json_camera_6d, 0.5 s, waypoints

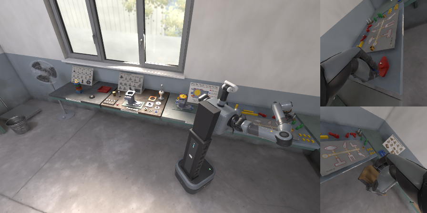R 1146 124 1313, -4 80 59, 98 -8 17, 42, tips 16 14 124, 26 73 125, 6 73 124, -15 73 120. L 961 195 1683, 4 78 62, -91 28 -29, 3, tips 17 -36 123, 24 -55 125, 6 -56 124, -14 -42 56. Base. Camera 1221, 4 -80 -60
{"right": {"position": [1.146, 0.124, 1.313], "rotation": [-0.180, -0.589, 0.788, 0.983, -0.079, 0.166], "gripper": 0.042, "thumb": [0.016, 0.014, 0.124], "index": [0.026, 0.073, 0.125], "middle": [0.006, 0.073, 0.124], "ring": [-0.015, 0.073, 0.120]}, "left": {"position": [0.961, 0.195, 1.683], "rotation": [0.403, 0.554, -0.728, -0.914, 0.280, -0.293], "gripper": 0.003, "thumb": [0.017, -0.036, 0.123], "index": [0.024, -0.055, 0.125], "middle": [0.006, -0.056, 0.124], "ring": [-0.014, -0.042, 0.056]}, "base": [0.000, 0.000, 0.000]}

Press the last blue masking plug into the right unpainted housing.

{"right": {"position": [1.146, 0.124, 1.313], "rotation": [-0.180, -0.589, 0.788, 0.983, -0.078, 0.166], "gripper": 0.027, "thumb": [0.020, 0.050, 0.115], "index": [0.023, 0.054, 0.120], "middle": [0.008, 0.064, 0.121], "ring": [-0.013, 0.068, 0.119]}, "left": {"position": [0.933, 0.181, 1.689], "rotation": [0.473, 0.536, -0.699, -0.880, 0.323, -0.348], "gripper": 0.000, "thumb": [0.018, -0.050, 0.119], "index": [0.023, -0.048, 0.123], "middle": [0.006, -0.050, 0.122], "ring": [-0.014, -0.043, 0.056]}, "base": [0.000, 0.000, 0.000]}
